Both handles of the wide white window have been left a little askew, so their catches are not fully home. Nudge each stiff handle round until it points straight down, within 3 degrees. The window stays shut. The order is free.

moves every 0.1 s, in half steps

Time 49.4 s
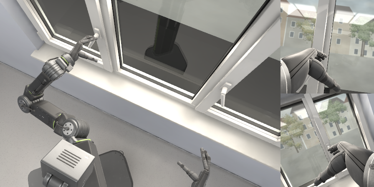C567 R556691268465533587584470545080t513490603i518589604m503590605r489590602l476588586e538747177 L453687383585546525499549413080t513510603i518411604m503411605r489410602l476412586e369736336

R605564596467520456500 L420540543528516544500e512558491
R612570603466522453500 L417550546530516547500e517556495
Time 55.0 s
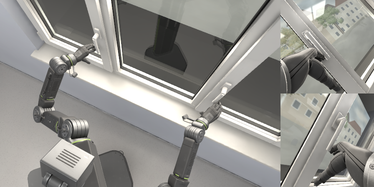C567 R596737331532575558568439541080t513489603i512589604m502589605r489590602l476588586e538736229 L441734405548579539442562447080t513510603i510411603m501411605r489410602l476412586e376761328

R511500504 L491502514
R523502500 L480502520m502500500
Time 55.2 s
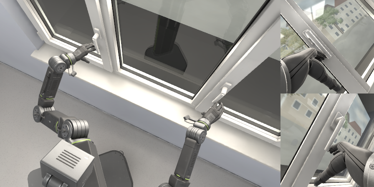C567 R599737330532575558567439542080t513489603i521584606m503589605r489590602l476588586e538735229 L439734407548579539441561447080t513510603i520412605m502411605r489410602l476412586e376761328

R524504498i511485502 L476502519i518501499
R522502493i507490501 L474500512i512501499
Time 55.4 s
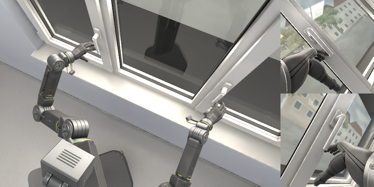C567 R601737330532575558566439543080t513489603i526576608m503589605r489590602l476588586e538734229 L438735408547579538440561448080t513510603i528412604m503411605r489410602l476412586e376760329

R510494478i503497500 L468490499i505501500
R497486461i501504499 L459476485i500501500
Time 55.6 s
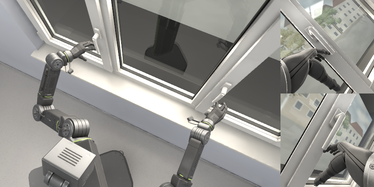C567 R602737330532575558565438545079t513489603i529572608m503589605r489590602l476588586e539733228 L435734409547580538439560449080t513510603i534412604m504411605r489410602l476412586e375759329

R486478433i495511498 L437458468i490499501e496498492
R479472411i491514497 L420444456i486498501e498500495
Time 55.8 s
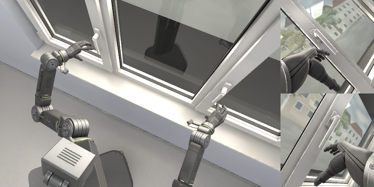C567 R601735324532575557564438545080t513489603i526579606m503589605r489590602l476588586e541734223 L429730407547580538438560449080t513510603i528411604m504411605r489410602l476412586e375759328

R478466398i491512498 L406434449i488498500e493494495
R475464393 L400430446e486482493
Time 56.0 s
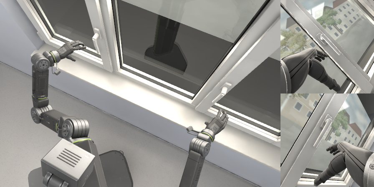C567 R599733317533575558564438545080t513489603i521586605m503589605r489590602l476588586e543736214 L423726403546580539438560449080t513510603i521412605m504411605r489410602l476412586e374759327

R476468402i497503499e510510408 L406434453i497499500
R478472415 L419444460
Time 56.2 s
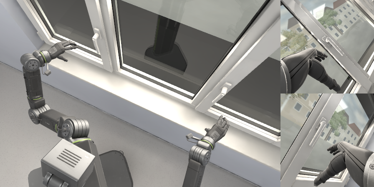C567 R597729306533575558564438545080t513489603i519589604m503589605r489590602l476588586e544736205 L413719398546580539438560449080t513510603i518412604m504411605r489410602l476412586e373757326

R485480441 L445462471
R492488463 L466476483
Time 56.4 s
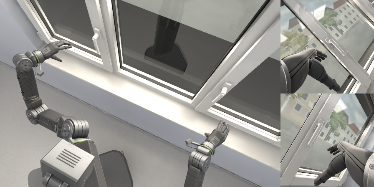C567 R595728302533575558564438545080t513489603i518589604m503589605r489590602l476588586e544737200 L408716396546580539438560450080t513510603i518411604m504411605r489410602l476412586e371755326

hold
L493494495
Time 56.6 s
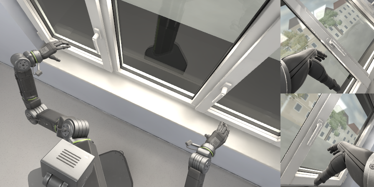C567 R595728301532575557564438545080t513489603i518589604m503589605r489590602l476588586e544737198 L407715396546580538438560449080t513510603i518411604m504411605r489410602l476412586e371754326

R499498496
hold
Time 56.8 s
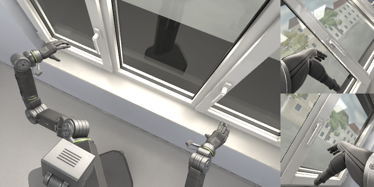C567 R595728301532575557564438545080t513489603i518589604m503589605r489590602l476588586e544737198 L407715396546580538438560449080t513510603i518411604m504411605r489410602l476412586e370754326

hold
hold
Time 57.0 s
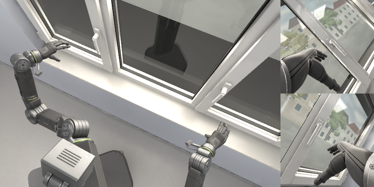C567 R595728300532575557564438545080t513489603i518589604m503589605r489590602l476588586e544737198 L407715396546580538438560449080t513510603i518411604m504411605r489410602l476412586e370754326

hold
hold
hold
